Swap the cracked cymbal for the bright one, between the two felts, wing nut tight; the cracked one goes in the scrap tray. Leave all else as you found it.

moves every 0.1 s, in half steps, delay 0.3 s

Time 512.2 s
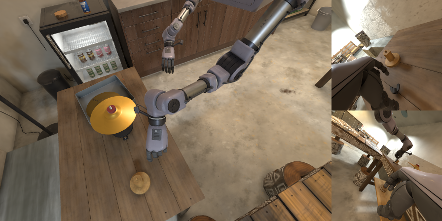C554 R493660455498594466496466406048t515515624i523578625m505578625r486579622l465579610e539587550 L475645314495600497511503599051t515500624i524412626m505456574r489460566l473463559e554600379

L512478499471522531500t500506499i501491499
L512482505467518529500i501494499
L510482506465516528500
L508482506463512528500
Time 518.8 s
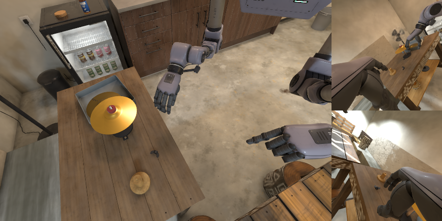C554 R492626353487594469463466414048t515515624i523579625m505578625r486579622l465579610e550616451 L561603296464593500593536497071t515512623i526396625m505456574r489460566l473463560e621607359

Rt496562458i504531478m500547476r495553475l493531483
Rt485538473l494526481
Rt487515490i500502498m500503497r499510492l498511492
Rt497499502i498484515m500486511r500496503l499504496
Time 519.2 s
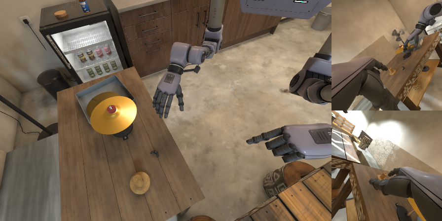C554 R492626353487594469463466414045t575576594i529634606m505637617r483620617l461601603e550616451 L561603296464593500593536497071t515512623i526396625m505456574r489460566l473463560e621607359

Rt496485510i495453529m500439520r504466519l503488509
Rt488470512i492421526m500404493r507420508l510454514
Rt475458507i492423512m500414462r508406469l515426491
Rt468456499m500452450r505434449l513433464
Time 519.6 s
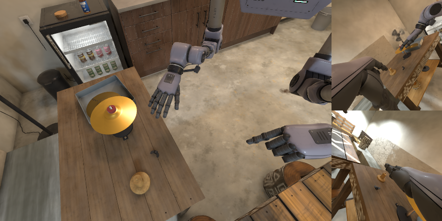C554 R492626353487594469463466414023t559600578i529634607m505641613r481638604l457617591e550616451 L561603296464593500593536497071t515512623i526396625m505456574r489460566l473463560e621607359

Rt474469493i498478496r501476456l507464459
Ri499492498
Rm500499497r500500495l500499493
R498500498t497499498l500500495
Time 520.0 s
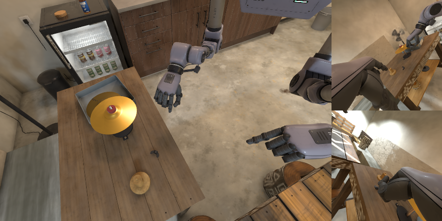C554 R492626353487594469463466414000t532555587i521551626m505545581r489541576l473540576e550616451 L561603296464593500593536497071t515512623i526396625m505456574r489460566l473463560e621607359

R494500490t499499499
R487508475500498500500
R476532455500496500500
R467558438500496500500
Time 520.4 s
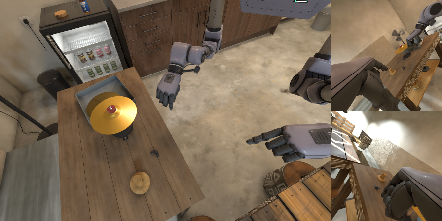C554 R492626353487594469463466414000t522545581i520547624m505543575r489541567l473537561e550617450 L561603297464593500593536497071t515512623i526396625m505456574r489460566l473463560e621607359

R463570430500496500500
R463572430498496500500
R463568432498496502500
R465562436500496502500
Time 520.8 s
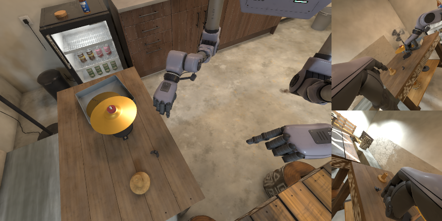C554 R486634342488594469465466413000t521544581i520547624m505543575r489541567l473537559e542617442 L561603297464593500593536497071t515512623i526396625m505456574r489460566l473463560e621607359

R472540443
R476518451
R480506457
R482502459
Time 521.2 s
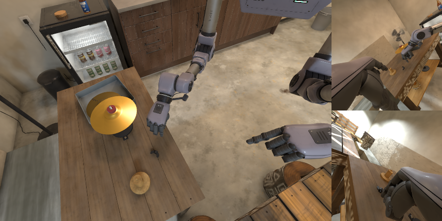C554 R479648329488594468468466412000t521544581i520547624m505543575r489541567l473537559e536617431 L561603297464593500593536497071t515512623i526396625m505456574r489460566l473463560e621607359

R484504463
R487510471
R493518486
R498520496
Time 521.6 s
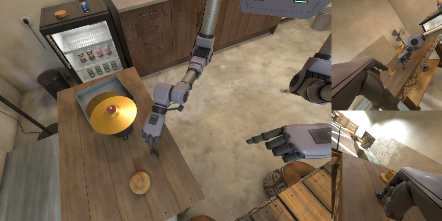C554 R475649319488594468468466412000t521544581i520547624m505543575r489541567l473537559e532615422 L561603297464593500593536497071t515512623i526396625m505456574r489460566l473463560e621607359

hold
R502504504
R507504514
R513504525
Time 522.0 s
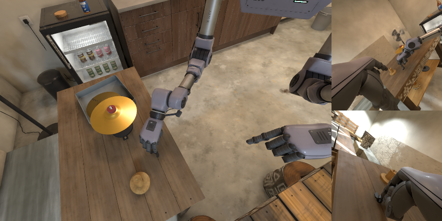C554 R474652316488594468468466412000t521544581i520547624m505543575r489541567l473537559e531615420 L561603297464593500593536497071t515512623i526396625m505456574r489460566l473463560e621607359

R515506531
R513504529
R507504516i500497499
R502496504i500499500
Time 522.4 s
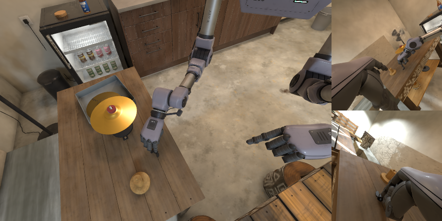C554 R475652319488594468468465412000t521544581i521549625m505543575r489541567l473537559e533616424 L561603296464593500593536497071t515512623i526396625m505456574r489460566l473463560e621607359

R498482498
R498468498
R500460500i500501500
R504460506
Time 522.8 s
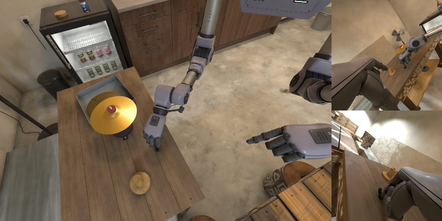C554 R476652322488594468468466412000t521544581i520547624m505543575r489541567l473537559e534616426 L561603296464593500593536497071t515512623i526396625m505456574r489460566l473463560e621607359

R509466518
R513472527
R515476529i500502501
R511478523
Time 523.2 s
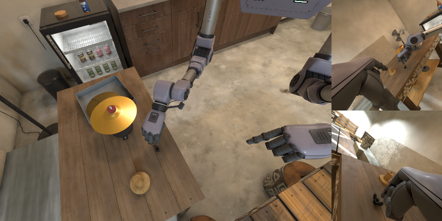C554 R477644323488594468468466412000t521544581i520545624m505543575r489541567l473537559e534616427 L561603296464593500593536497071t515512623i526396625m505456574r489460566l473463560e621607359

R505488512
hold
R500500500
hold
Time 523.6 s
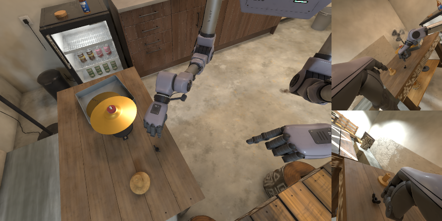C554 R479639328488594468468466412000t521544581i520547624m505543575r489541567l473537559e536617431 L561603297464593500593536497071t515512623i526396625m505456574r489460566l473463560e621607359

Ri500501501
Rt499501510i501512503m500500506r500499501
Rt497488533i502528505m500508527r500499518l501498509
Rt495462543i504548502m500533545r500516543l500504532
Rt495449533i504546499m500556543r497548553l494532548
Rt497456513m500551524r495562537l487564535
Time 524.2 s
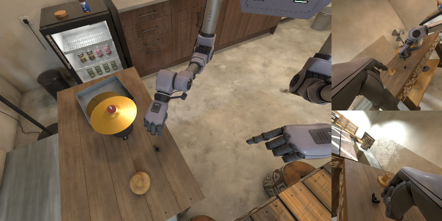C554 R479639328488594468468466412000t521544585i521551626m505543578r489540567l473537559e536617431 L561603296464593500593536497071t515512623i526396625m505456574r489460566l473463560e621607359

Rt499474499i502518495m500530507r496552513l488558514
Rm500515500r498523500l493533497
Rr499510498l497512495
hold
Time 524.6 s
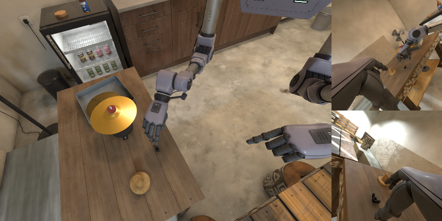C554 R479639328488594468468466412087t516495625i525599627m505596626r485589623l465580610e536617431 L561603296464593500593536497071t515512623i526396625m505456574r489460566l473463560e621607359

hold
hold
hold
hold
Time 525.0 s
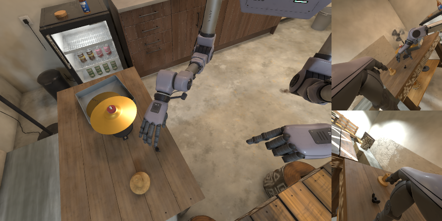C554 R479639328488594468468466412096t515488623i525601626m505606625r484606621l460602603e536617431 L561603296464593500593536497071t515512623i526396625m505456574r489460566l473463560e621607359

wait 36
R496500490508502494500t500507502i500501500m500498500r500496500l500498501
R493502476520506491500t500511502i500497500m500494500r501493500l501496502
R486516453535510484500t499513501i499494500m500491500r501490500l501494503
R484534443545514480500t499512500i499491500m500490500r501489500l501493503
R486542455537510484500t500509499i499491499m500489500r501489500l501494503
R493540478520506493500t500509500i499491500m500489500r501489500l502493503
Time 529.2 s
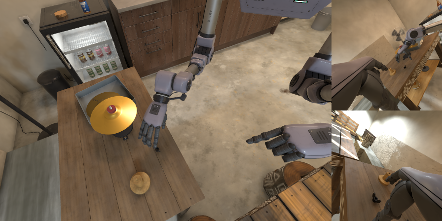C554 R478640325491597477464476410090t516496625i525599626m505602625r484601621l461599605e533615420 L561603297464593500593536497071t515512623i526396625m505456574r489460566l473463560e621607359

R498528496508502498500t500507500i499491500m500489500r501489500l502493502
R502510500t500507500i499490500m500489500r501494500l502491502
Ri499492500m500495500r500495500
Rt500503500i500497500m500495500r500496500l501496500
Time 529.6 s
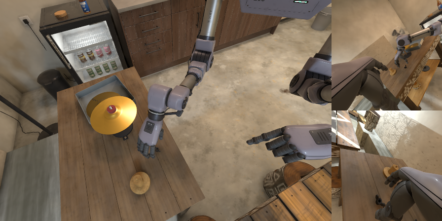C554 R476648319500600500457500410065t515508624i524588626m505589625r486587621l463591608e530610407 L561603296464593500593536497071t515512623i526396625m505456574r489460566l473463560e621607359

Rt500499500m500499500l501496500
Rt500504500i500497500m500497500l501496500
Rt500501500i500499500l500501500
Ri500498500m500499500l500498500
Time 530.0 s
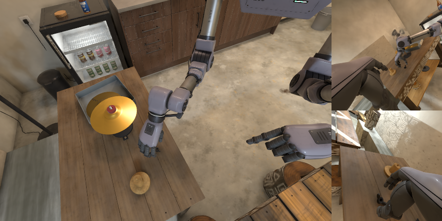C554 R476649318500600500457500410052t515513624i523579626m505581626r486580621l464583610e530610407 L561603296464593500593536497071t515512623i526396625m505456574r489460566l473463560e621607359

Rt500501500m500499500
Rt500501500
hold
Ri500501500
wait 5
R500504500500514500500t500503500i500495500m500496500r500497500l500498500
R498510500500526500500t500505500i499494500m500495500r500495500l501497500
R500518498500530500500i499494500m500495500l501497500
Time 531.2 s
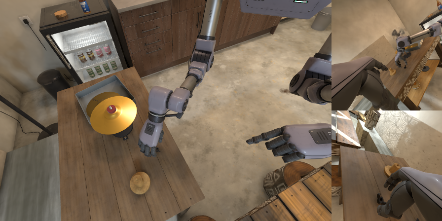C554 R477649319500600499457500410048t515516624i523578626m505578626r486579621l465579610e530610407 L561603296464593500593536497071t515512623i526396625m505456574r489460566l473463560e621607359

R498524498500528500500t500504500i499493500m500495500r500495500l501497500
R500526500500518500500t500504500i499493500m500495500r500496500l501497500
R500526500t500504500i499493500m500495500r500496500l501497500
R500518502t500504500i499493500m500494500r500496500l501497500
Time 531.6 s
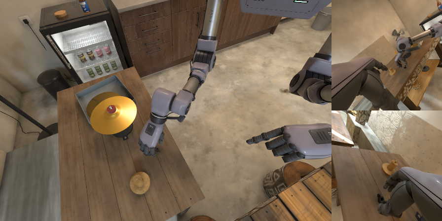C554 R476651318500600499443500418038t515520624i523572626m505573626r487574621l466576610e534610406 L561603296464593500593536497071t515512623i526396625m505456574r489460566l473463560e621607359

Rt500504500i499493500m500495500r500496500l501496500
Rt500504500i499493499m500494500r500496500l501496500
Rt500505500i499492499m500494500r500496500l501496500
Rt500505500i499493500m500494500r500496500l501495500
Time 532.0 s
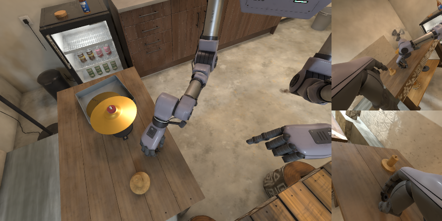C554 R476656318500600499438500421027t515524625i522564626m505567626r487569621l467572610e534610406 L561603296464593500593536497071t515512623i526396625m505456574r489460566l473463560e621607359

Rt500505500m500494500r500496500l501494500
Rt500506500i499494500m500494500r500496500l501494500
Rt500506499m500494499r500496500l501494500
R500502500t500501499i500497499m500494499r500496500l501494500
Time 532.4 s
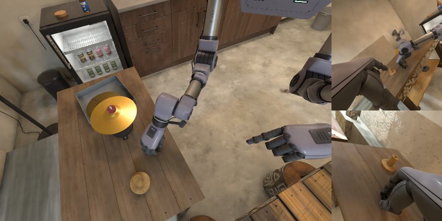C554 R476656319500600499438500421015t515528625i521556626m505560626r488565621l468567610e534610406 L561603296464593500593536497071t515512623i526396625m505456574r489460566l473463560e621607359

Rt500508498i500495498m500498499r501494500l502492500
Rt501515496i499493497m500497498r501492500l502491499
Rt502521493i499491496r501490500l502491499
R500496500t502519494m500495498r501491500
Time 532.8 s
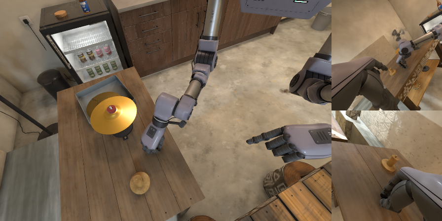C554 R476656318500600499438500421009t515529625i521552626m505555626r488560621l469559610e534610406 L561603296464593500593536497071t515512623i526396625m505456574r489460566l473463560e621607359

R500488500t502518494i499490496m500493497
R500482498r500497499l500498500
R500480500r500496498
R500484500
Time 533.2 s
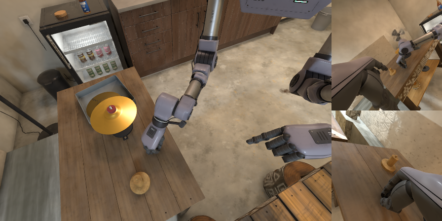C554 R476655318500600500438500421006t516533624i521552625m505557626r489551623l471550609e534610406 L561603296464593500593536497071t515512623i526396625m505456574r489460566l473463560e621607359

R500490500
hold
hold
hold
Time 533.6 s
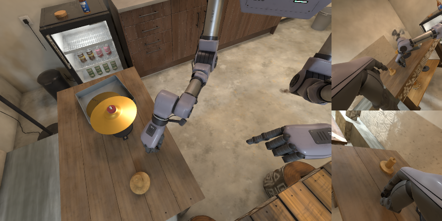C554 R476652318500600500438500421006t516532624i521551625m505556626r489550622l472548609e534610406 L561603296464593500593536497071t515512623i526396625m505456574r489460566l473463560e621607359

R496480504498500504500
R490460510494500506500
R479438517485502511500
R469426527479502517500
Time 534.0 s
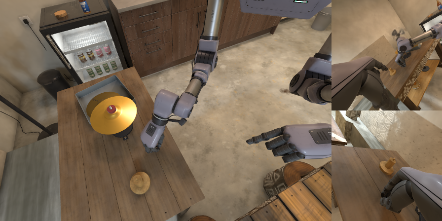C554 R476651318500600499438500421006t516532624i521551625m505556626r489550622l472548609e534610406 L561603296464593500593536497071t515512623i526396625m505456574r489460566l473463560e621607359

R460420534477502521500
R452422538479504519500
R444424542481504515500t500517495i499491497
R440428545483504511500
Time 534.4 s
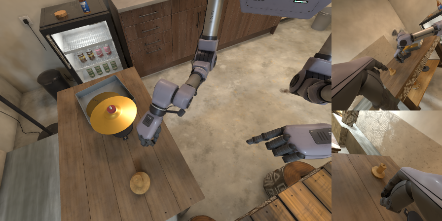C554 R471637322490599488438484423006t516532624i521551625m505556626r489550622l472548609e534613413 L561603296464593500593536497071t515512623i526396625m505456574r489460566l473463560e621607359

R436434547490504508500
R432440547496504504500
R428444547502504496500
R424450549508506490500
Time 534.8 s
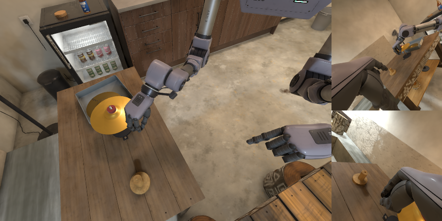C554 R459622330480595475439468428006t516532625i521551626m505556626r489550622l472548609e522614424 L561603296464593500593536497071t515512623i526396625m505456574r489460566l473463560e621607359

R426460547517506485500
R430470543523504479500
R438482533525504477500
R451494526525504477500
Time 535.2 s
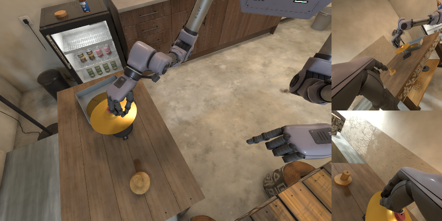C554 R443611340483596479435473429006t516532625i521551626m505556626r489550622l472548609e500606432 L561603297464593500593536497071t515512623i526396625m505456574r489460566l473463560e621607359

R471512517519502485500
R486524509510500492500
R496522504504500496500
hold
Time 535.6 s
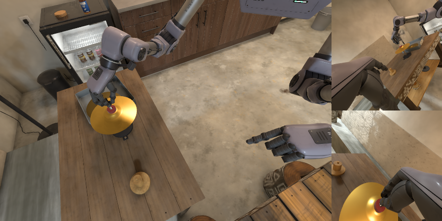C554 R432608348498600497431496428006t516532625i521551626m505556626r489550622l472548609e487597429 L561603296464593500593536497071t515512623i526396625m505456574r489460566l473463560e621607359

hold
hold
hold
R502500498
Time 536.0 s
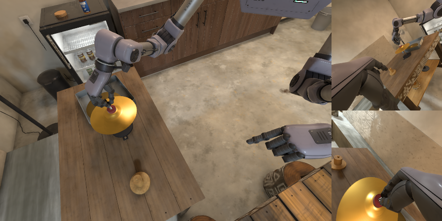C554 R431611348500600500431500428006t516532625i521551626m505556626r489550622l472548609e487597429 L561603296464593500593536497071t515512623i526396625m505456574r489460566l473463560e621607359

R502502494
R502504494
R502506496
hold
R502504500
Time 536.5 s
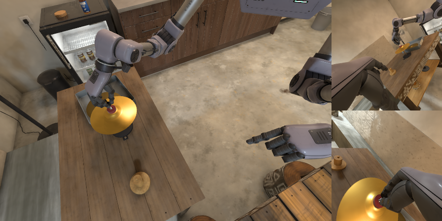C554 R431612348500600500431500428006t516532625i521551626m505556626r489550622l472548609e488597428 L561603296464593500593536497071t515512623i526396625m505456574r489460566l473463560e621607359

hold
R500502498
R498502498
R496502498
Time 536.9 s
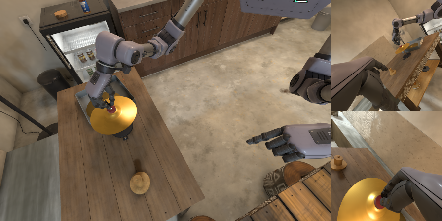C554 R432612347500600500431500428006t516532625i521551626m505556626r489550622l472548609e489598428 L561603296464593500593536497071t515512623i526396625m505456574r489460566l473463560e621607359

R498502502
R500502502
R502504502t500518494i499492497r500496498
hold
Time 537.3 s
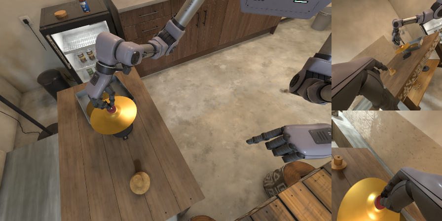C554 R431613347500600500431500428006t516532625i521551626m505555626r489550622l472548609e489598428 L561603296464593500593536497071t515512623i526396625m505456574r489460566l473463560e621607359

R502504500
R500504498
hold
hold
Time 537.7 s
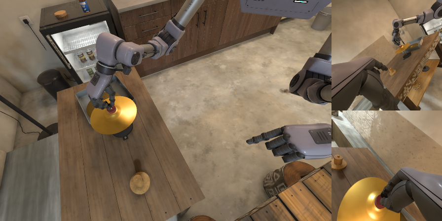C554 R432613347500600500431500428006t516532625i521551626m505556626r489549622l472548609e489598428 L561603296464593500593536497071t515512623i526396625m505456574r489460566l473463560e621607359

hold
R500504500t500509498i500496499m500497499r500498499
R500508500t499500500i500499500m500499500r500499500
R502510500t500499500i500501500m500501500r500501500l500501500
R502508500i500502500
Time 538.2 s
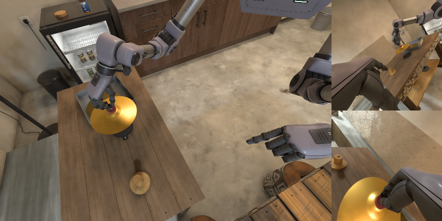C554 R431614347500600500431500428006t516532625i521551626m505556626r489549622l472548609e489598428 L561603296464593500593536497071t515512623i526396625m505456574r489460566l473463560e621607359

Rt500500499m500501499r500501500l500502500
Rt500500499i501506501m500501499r500501500l500502500
Rt500496500i501508500m500506500r500503499l499504500
R500502502t500493500i502516499m500510500r499514500l498512500
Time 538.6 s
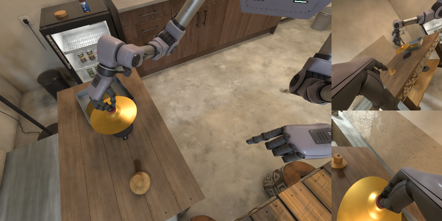C554 R431615347500600500431500428009t515530625i521551626m505557626r489551622l472549609e490599428 L561603296464593500593536497071t515512623i526396625m505456574r489460566l473463560e621607359

R498500506t500491500i502518497m500511500r499516500l497516501
R496498510502500502500t500491500i502516499m500510500r498517500l496518500
R496496508t500491500i501512500m500510500r499509500l497513501
R498496500t500491500i501509501m500509500r499510500l497513500
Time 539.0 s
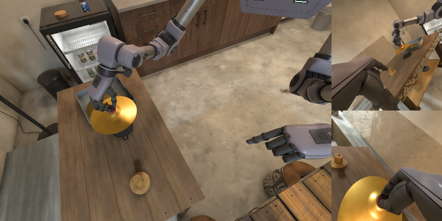C554 R432616348500600500431500428022t515525625i522561625m505564625r488559622l470556609e489598429 L561603296464593500593536497071t515512623i526396625m505456574r489460566l473463560e621607359

R501496484t500494500r499508500l498509500
R503498468t500498500
R498500462t500501500
R486500463t500502500
